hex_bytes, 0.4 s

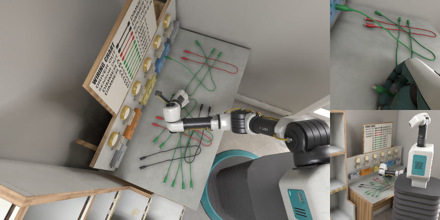R -17 1207 429, -26 93 25, 71 1 71, 0, tips 17 35 105, 19 57 107, 7 45 63, -10 42 57, -22 41 51. Base. Camera 1985, -6 96 29, 100 6 0

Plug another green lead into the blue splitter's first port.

90886162B7FF83C78FFFF7FD7CA8157FB83B82080080080080280D7F4800800800800800800
